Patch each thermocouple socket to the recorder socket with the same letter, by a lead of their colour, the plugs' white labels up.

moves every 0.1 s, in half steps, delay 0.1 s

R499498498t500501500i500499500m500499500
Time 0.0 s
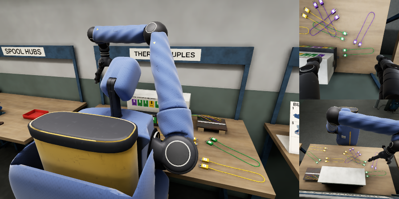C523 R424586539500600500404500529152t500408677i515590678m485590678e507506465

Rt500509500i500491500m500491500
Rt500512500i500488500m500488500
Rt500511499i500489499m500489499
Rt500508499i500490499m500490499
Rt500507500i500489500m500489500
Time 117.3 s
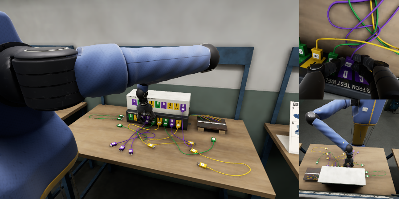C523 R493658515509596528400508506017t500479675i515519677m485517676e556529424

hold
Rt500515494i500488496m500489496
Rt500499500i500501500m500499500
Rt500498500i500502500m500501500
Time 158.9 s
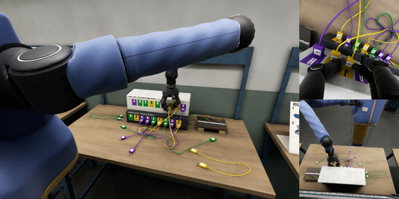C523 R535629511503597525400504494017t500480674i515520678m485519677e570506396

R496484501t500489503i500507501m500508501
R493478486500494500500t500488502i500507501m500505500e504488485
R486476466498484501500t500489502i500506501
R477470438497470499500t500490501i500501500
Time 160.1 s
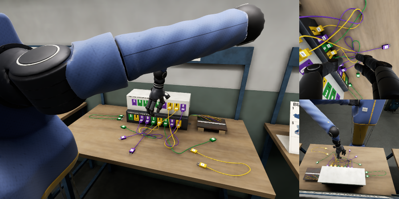C523 R505625485489599512436502423034t500471676i515527678m485527678e570498392

R382542487493426493500e443498610
R379542487495428493500e435502610
R382544487495432493500e430506609
R386550487497436492500e423512610
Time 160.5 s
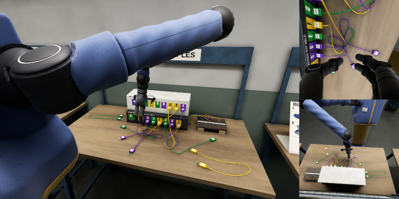C523 R481634482491600501485499401033t500472677i515527678m485527678e557497415

R392554488498442494500e421522604
R409558488499452496500
R434556492501462497500e456554560
R464546493502480499500e485568527
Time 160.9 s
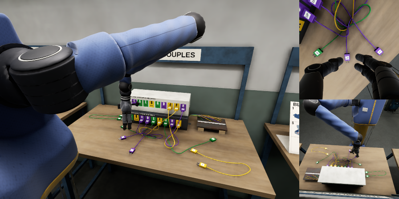C523 R459646480496600496528497404033t500472677i515527678m485527678e540500438

R485534496502494499500e501556509
R496516498
hold
hold
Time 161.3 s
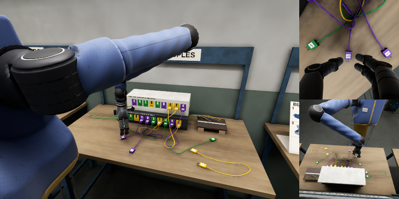C523 R455654479498600496537497407033t500472677i515527678m485527678e538510442

hold
R497498499
hold
R499506498
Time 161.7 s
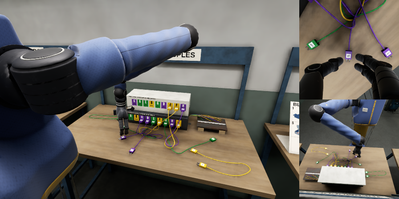C523 R454654479498600496537497407033t500472677i515527678m485527678e538510442

R499522498
R497534499
R498538501
R498536501
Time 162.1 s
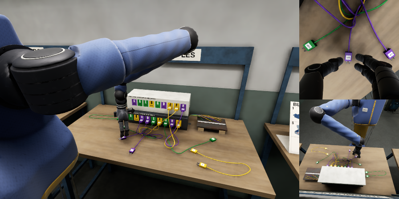C523 R454658479498600496537497407033t500472677i515527678m485527678e538513443

R499528498
R498518497t500505500i500494500m500495500
R496510498
R497506499t500505500i500494500
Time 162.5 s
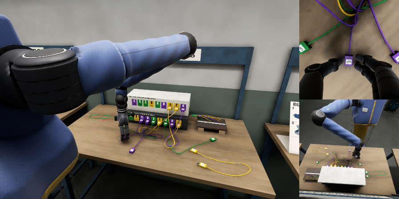C523 R455665480498600496537497407031t500473677i515526678m485526678e537518444

R498506497t500505500i500494500m500495500
Rt500505500
Rt500505498i500496498m500497499
Rt500517493i500488495m500489496
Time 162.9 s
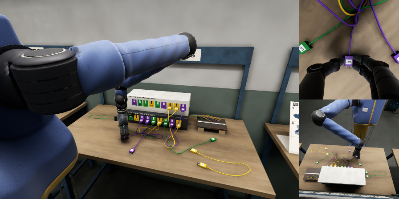C523 R454665480498600497536498407023t500476677i515521679m485521678e537518444

Rt500527488i500480492m500481492
hold
Rt500526488i500480492m500481492
Rt500526488
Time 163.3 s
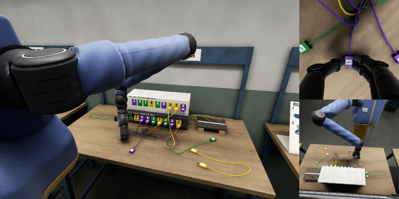C523 R454665480498600497537498407019t500478676i515519677m485519677e537519444

R499496496
R499484496m500480492
R501458497498514501500e511474488
R503430501498538501500e518462477
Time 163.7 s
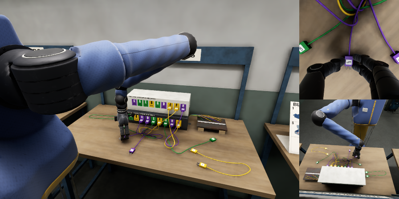C523 R455664480498600497537498407019t500478675i515519677m485519677e537518444

R514408503500558500500e538456459
R530394508501572502500e548452443
R551392513499580503500e554450431
R571402519499588503500e558464423
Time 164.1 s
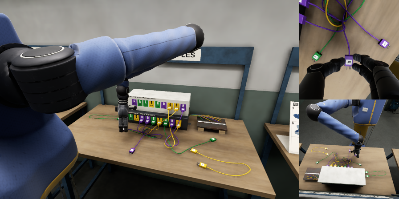C523 R458647481496600498500498400019t500478675i515519677m485519677e544508436

R588416524498592501500e559476420
R600436528498596501500e556484420
R607450531500598500500e551494423
R609456531500596500500e544498430
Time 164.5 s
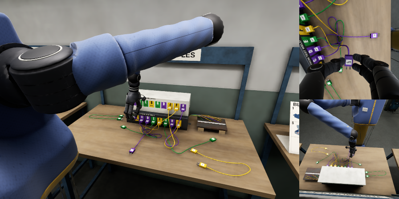C523 R476630486494600502438497422019t500478675i515519677m485519677e556502419

R610462533500594500500e537504441
R611466537502590499500e531506450
R610476546502584499500e520508466
R605490554502578499500e510512486
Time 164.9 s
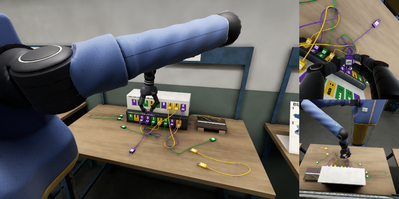C523 R500622493496600506402497479019t500478675i515519677m485519677e564502406

R587510559501562497500
R562526562501544497500
R535534551501524497500
R515528536502510496500
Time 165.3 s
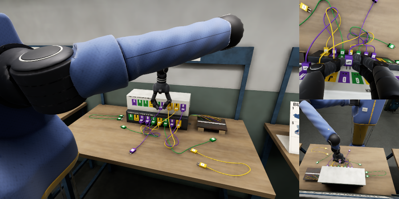C523 R519623505499600507403497525019t500478675i515519677m485519677e565505407

R504518519
hold
hold
hold
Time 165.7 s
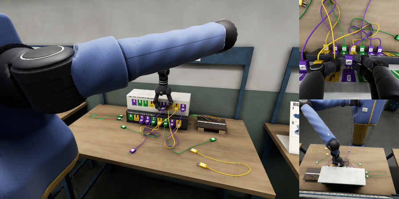C523 R522628510500600507405498530019t500478675i515519677m485519677e563507410

R497498499
hold
hold
R496496501
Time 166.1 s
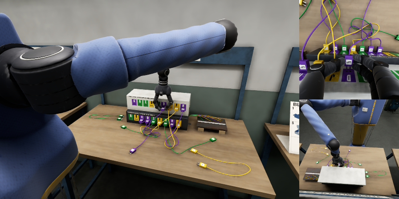C523 R522628510501600508404498529019t500478675i515519677m485519677e563508410

hold
hold
R496498498
hold
